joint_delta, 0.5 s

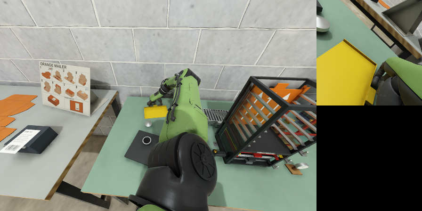R joints -54 95 49 55 70, 330 -662 719, 3 -5 -100, 88 48 0, 29, tips 16 17 107, 16 77 108, 6 44 74, -10 40 66. Torso joints 526. Base. Head -69 41. Camera 80 -79 1289, 27 -70 -66, -93 -36 0

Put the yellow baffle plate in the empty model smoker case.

R501498501498497492t501506499i501494500m499499500r500500500 B500500500
